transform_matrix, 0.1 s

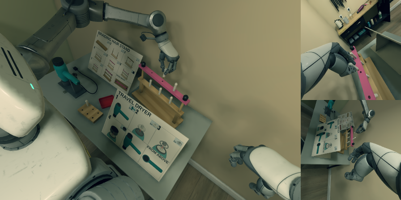R 364 -419 460, 22 -15 -96, 51 86 -1, 43, tips 14 21 134, 26 80 136, 7 80 135, -11 44 71. L 645 32 343, 1 -2 -100, 0 100 -2, 3, tips 17 -39 134, 26 -59 136, 6 -56 135, -11 -46 60. Base. Camera 102 -264 861, 52 34 -78, 66 -75 11
right matrix: -0.830 0.512 0.221 0.364 0.491 0.859 -0.145 -0.419 -0.264 -0.012 -0.965 0.460; gripper: 0.043; thumb: 0.014 0.021 0.134; index: 0.026 0.080 0.136; middle: 0.007 0.080 0.135; ring: -0.011 0.044 0.071
left matrix: -1.000 0.002 0.011 0.645 0.002 1.000 -0.020 0.032 -0.011 -0.020 -1.000 0.343; gripper: 0.003; thumb: 0.017 -0.039 0.134; index: 0.026 -0.059 0.136; middle: 0.006 -0.056 0.135; ring: -0.011 -0.046 0.060
base: 0.000 0.000 0.000

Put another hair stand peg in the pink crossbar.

right matrix: -0.830 0.512 0.221 0.363 0.491 0.859 -0.145 -0.419 -0.264 -0.012 -0.964 0.460; gripper: 0.044; thumb: 0.014 0.020 0.134; index: 0.025 0.080 0.136
left matrix: -1.000 -0.021 0.018 0.648 -0.021 1.000 -0.016 0.031 -0.017 -0.016 -1.000 0.328; gripper: 0.001; thumb: 0.015 -0.050 0.131; index: 0.023 -0.049 0.132; middle: 0.006 -0.055 0.134
